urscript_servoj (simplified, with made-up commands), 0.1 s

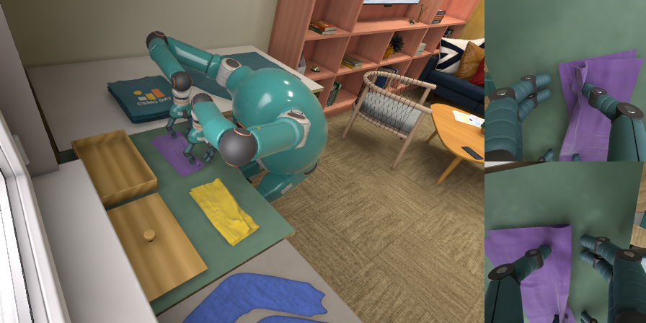R joints 131 69 -81 136 -79 83 93, 375 -118 17, 0 0 -100, -100 -3 0, 39, tips 0 -28 145, 12 28 147, -12 28 147. L joints 136 57 -85 131 -78 80 104, 366 57 17, -1 0 -100, 100 2 -1, 41, tips 0 30 145, 12 -28 147, -12 -28 146. Torso joints 242. Base. Camera 725 820 724, -46 -62 -64, -86 49 14
right: servoj([2.2860, 1.2110, -1.4171, 2.3734, -1.3773, 1.4426, 1.6305])
right: rq_move(177)
right: set_thumb([0.000, -0.028, 0.145])
right: set_index([0.012, 0.028, 0.147])
right: set_middle([-0.012, 0.028, 0.147])
left: servoj([2.3792, 0.9894, -1.4770, 2.2825, -1.3533, 1.3995, 1.8102])
left: rq_move(172)
left: set_thumb([0.000, 0.030, 0.145])
left: set_index([0.012, -0.028, 0.147])
left: set_middle([-0.012, -0.028, 0.146])
set_torso([0.242])
set_base([0.000, 0.000, 0.0000])

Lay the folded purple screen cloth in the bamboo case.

right: servoj([2.2820, 1.2105, -1.4185, 2.3607, -1.3797, 1.4437, 1.6180])
right: rq_move(197)
right: set_thumb([0.000, -0.021, 0.146])
right: set_index([0.012, 0.020, 0.147])
right: set_middle([-0.012, 0.020, 0.147])
left: servoj([2.3756, 0.9875, -1.4809, 2.2750, -1.3594, 1.3998, 1.8037])
left: rq_move(195)
left: set_thumb([0.000, 0.022, 0.145])
left: set_index([0.012, -0.020, 0.147])
left: set_middle([-0.012, -0.020, 0.146])
